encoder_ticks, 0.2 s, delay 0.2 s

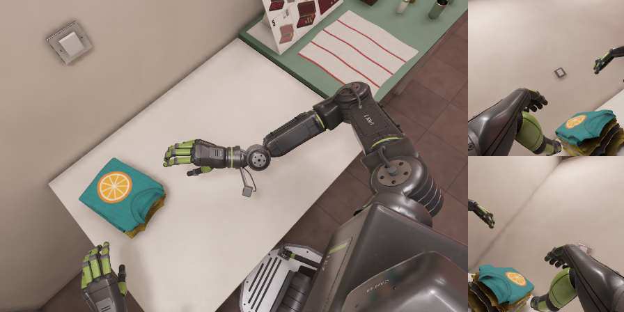R joints 44 55 -78 111 111 33 -49, 526 -109 182, 70 47 -53, 48 24 84, 75, tips 15 2 124, 21 92 126, 4 92 125, -13 93 122, -27 90 109. L joints 5 35 -12 103 115 -21 -73, 532 177 181, 65 -54 -53, -45 29 -84, 75, tips 15 -2 125, 21 -92 126, 4 -92 125, -13 -92 121, -27 -92 108. Torso joints 466. Base. Camera 207 69 942, 24 -34 -91, -86 -50 -4
2548,2670,1160,3308,3310,2418,1489,75,15,2,124,21,92,126,4,92,125,-13,93,122,-27,90,109,2110,2450,1914,3220,3360,1813,1213,75,15,-2,125,21,-92,126,4,-92,125,-13,-92,121,-27,-92,108,466,0,0,2048

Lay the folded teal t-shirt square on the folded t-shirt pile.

2545,2670,1161,3306,3305,2418,1492,75,15,1,124,21,92,126,4,92,125,-13,92,122,-28,93,107,2107,2445,1918,3218,3360,1809,1208,75,15,-2,125,21,-92,126,4,-92,125,-13,-92,121,-28,-94,107,472,0,0,2048
